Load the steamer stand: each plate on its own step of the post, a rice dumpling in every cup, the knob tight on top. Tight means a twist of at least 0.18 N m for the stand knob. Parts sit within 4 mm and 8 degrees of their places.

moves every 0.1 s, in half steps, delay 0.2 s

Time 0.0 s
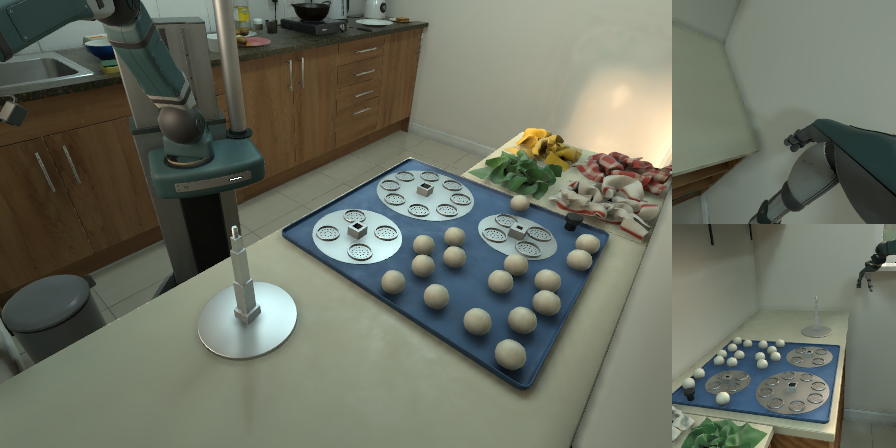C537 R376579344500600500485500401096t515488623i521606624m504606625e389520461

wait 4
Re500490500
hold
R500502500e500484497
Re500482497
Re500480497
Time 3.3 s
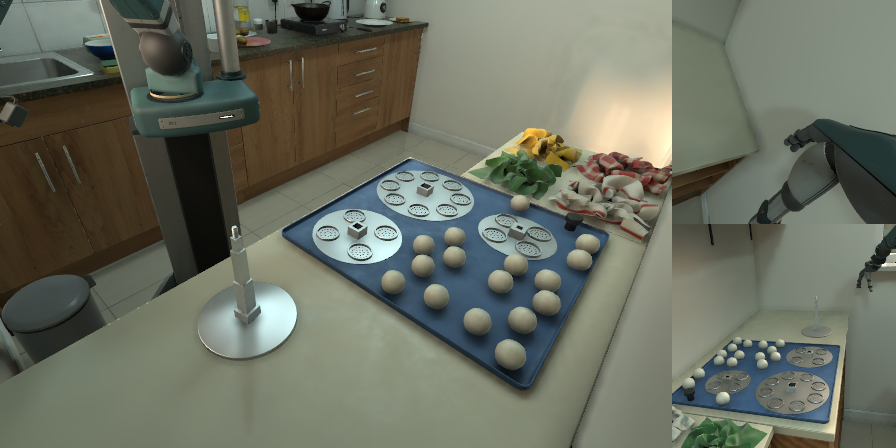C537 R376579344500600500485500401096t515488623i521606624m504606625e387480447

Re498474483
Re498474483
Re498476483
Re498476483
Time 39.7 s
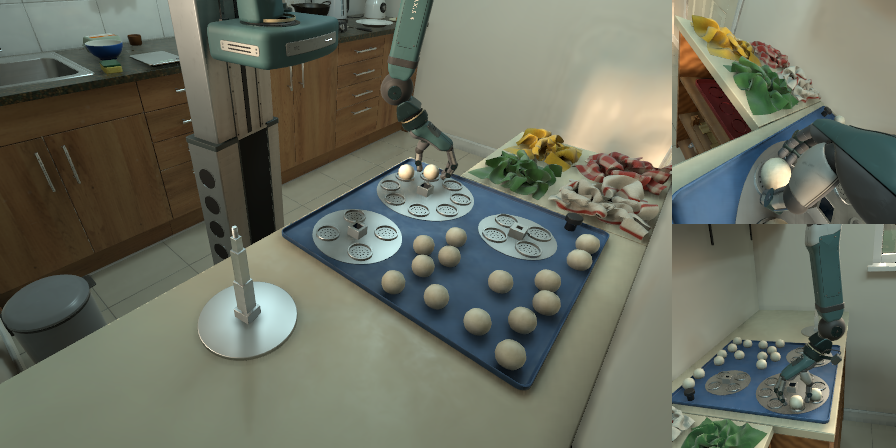C537 R564614475504599510592500460049t515515624i521578625m504579625e535474477

R501458483499502501500
R503456462499508501500
R505472432499514501500
R509492407499518501500
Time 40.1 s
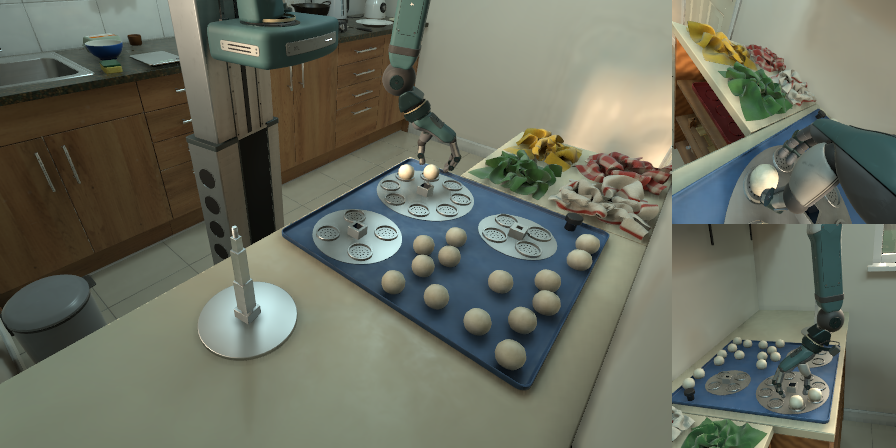C537 R564605471504599509590500457048t515515624i521578625m504579625e530465476

R511500394496518501500
R510500390496518501500
R510498390497516503500
R508500391497516503500
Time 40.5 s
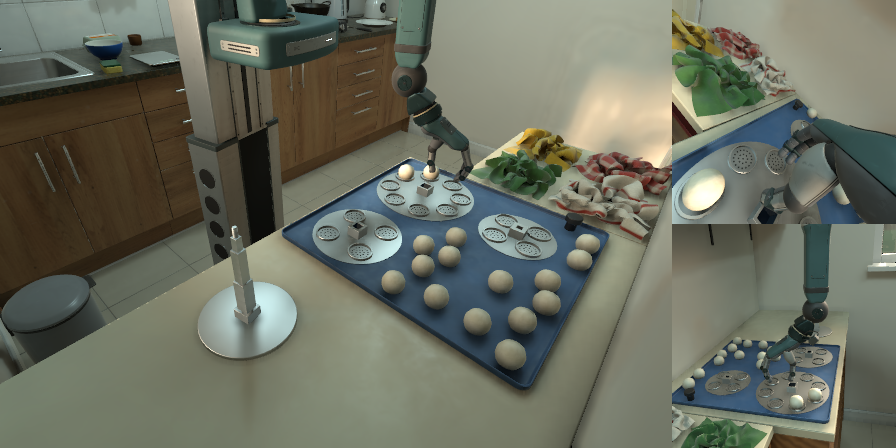C537 R567604449504600507584500445048t515515624i521578625m504579625e525465465

R509500389496516501500
R507500387496514501500
R507500387496512501500
R507500390497512503500
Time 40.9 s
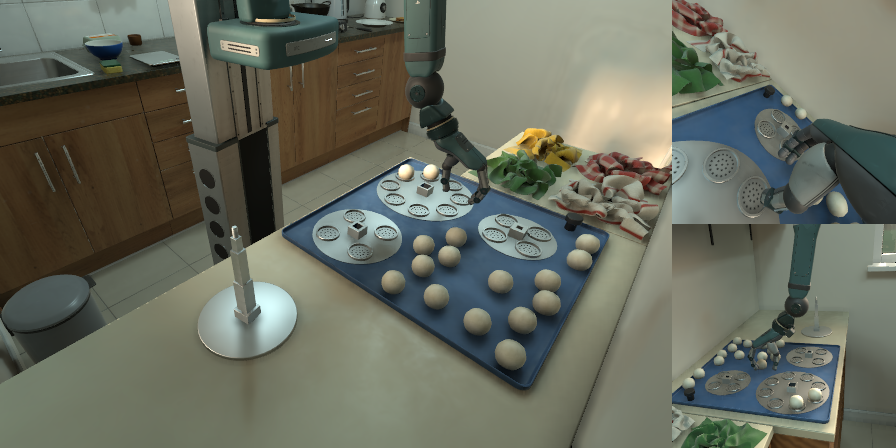C537 R569604426503600504577500436048t515515624i521578625m504579625e521468454

R508498391497510503500
R508500391496510501500
R510500390496510501500
R508500391497508503500
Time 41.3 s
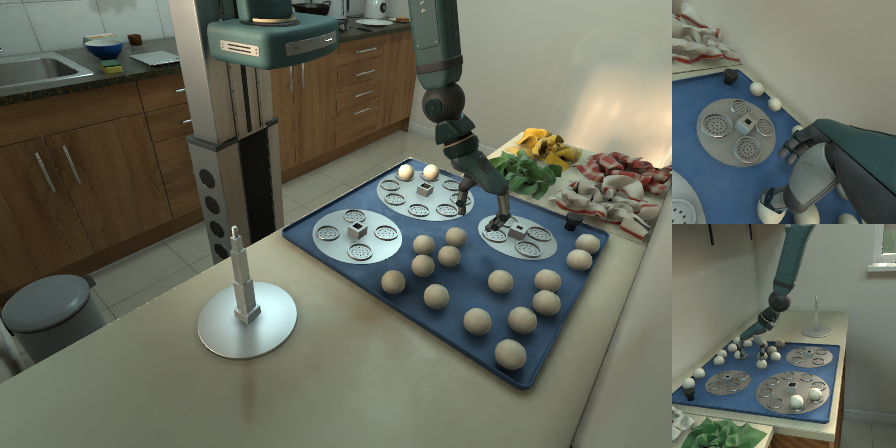C537 R571604402502600502571501430048t515515624i521578625m504579625e517474446

R508504394497508503500
R508510403497506500500
R504514428497506500500
R502514455
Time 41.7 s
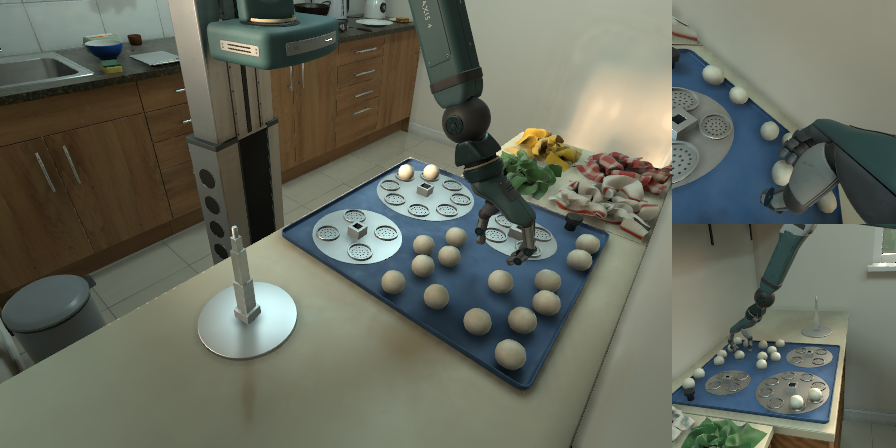C537 R574606379500600501567501426048t515515624i521578625m504579625e515484438

R501508480
R500504494
hold
R499500499
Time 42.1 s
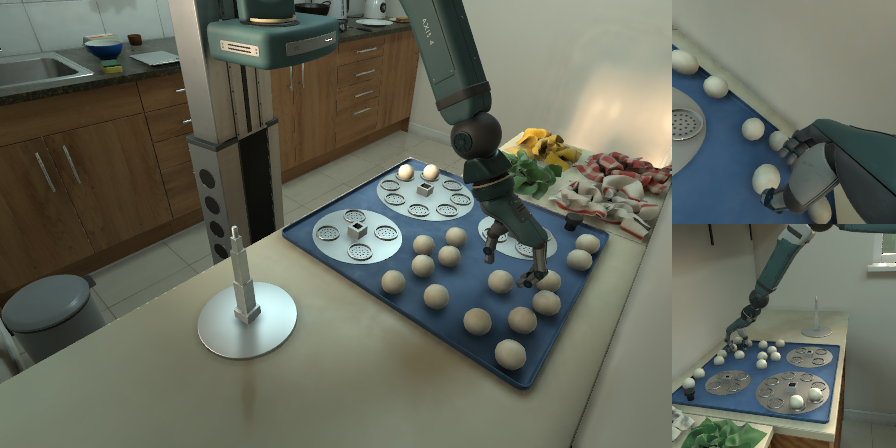C537 R574608373500600500566501425048t515515624i521578625m504579625e514489436

hold
hold
R501512501
R501526501t500506500i500495500m500495500
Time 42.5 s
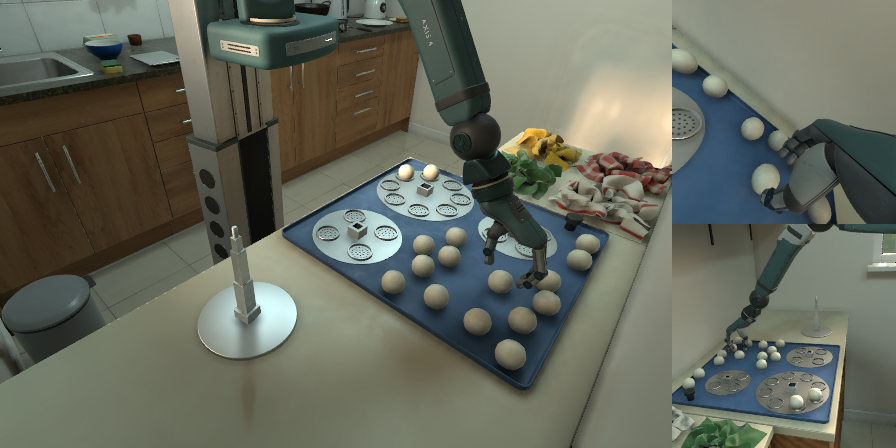C537 R574608373500600500566500425048t515515624i521578625m504579625e514489436

R500532500
R500530500t500506500m500495500
R500516500t500505500i500496500m500495500
Rt500499500i500496500m500495500
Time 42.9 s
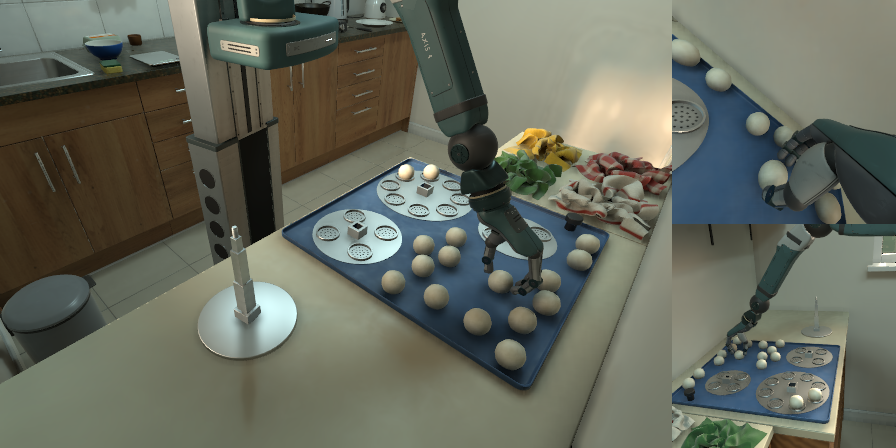C537 R574614373500600500566500425039t515520624i521574625m504574625e515494435

Ri500501500m500495500
Rm500495500
Rm500497500
Rt500505499i500497500m500499499
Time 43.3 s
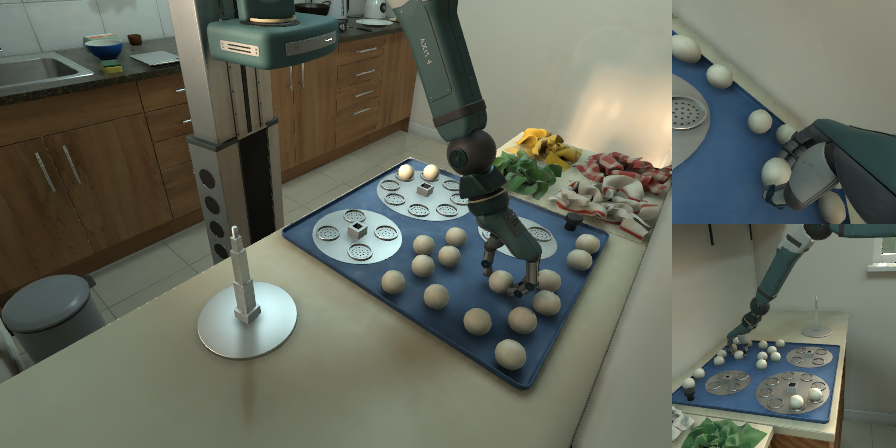C537 R574614373500600500566500425037t515519625i521573625m504569626e515495435

Rt500506499
hold
Ri500498500
R499500499t500503500m501498500
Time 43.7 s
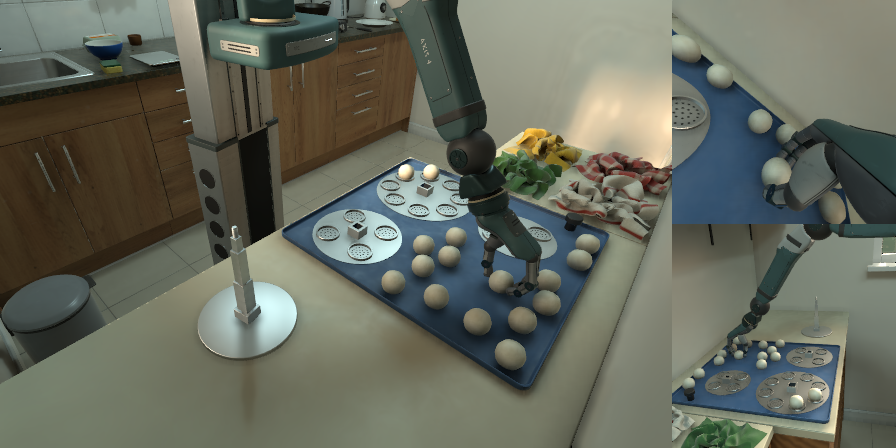C537 R574615373500600500566500425035t515521624i521572625m504570625e515495435

hold
R499500499t500503500
hold
Rt500504499i500498499m500497499
